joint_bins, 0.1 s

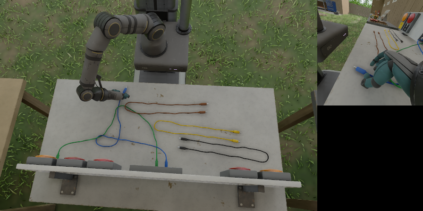R joints 54 44 20 92 15 84 -101, 340 -140 19, -50 18 -85, 33 94 0, 15, tips 14 20 90, 14 59 92, 5 36 62. Torso joints 494. Base. Camera 788 113 1120, -33 -6 -94, -7 100 -4

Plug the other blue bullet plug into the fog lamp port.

128 129 128 130 128 125 127 50 128 128 128 128 128 128 128 128 128 128 128 128 128
